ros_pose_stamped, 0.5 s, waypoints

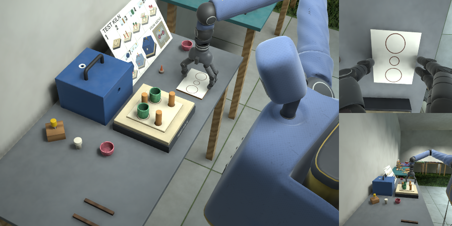R 615 -382 838, 0 0 -100, -97 -24 0, 109, tips 0 -67 177, 15 65 178, -15 65 178. Base. Camera -203 842 2164, 42 -54 -73, -75 -66 5
pose: {position: {x: 0.6147, y: -0.3818, z: 0.8382}, orientation: {x: -0.787, y: 0.617, z: 0.000, w: 0.001}}
gripper: {position: 0.1095}
thumb: {thumb_x: 0.0000, thumb_y: -0.0670, thumb_z: 0.1768}
index: {index_x: 0.0152, index_y: 0.0650, index_z: 0.1784}
middle: {middle_x: -0.0152, middle_y: 0.0649, middle_z: 0.1784}
base: {forward: 0.0000, left: 0.0000, turn_left: 0.000}

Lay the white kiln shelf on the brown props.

pose: {position: {x: 0.6144, y: -0.3826, z: 0.8255}, orientation: {x: -0.787, y: 0.617, z: 0.001, w: 0.001}}
gripper: {position: 0.0981}
thumb: {thumb_x: 0.0000, thumb_y: -0.0608, thumb_z: 0.1765}
index: {index_x: 0.0152, index_y: 0.0600, index_z: 0.1781}
middle: {middle_x: -0.0152, middle_y: 0.0598, middle_z: 0.1781}
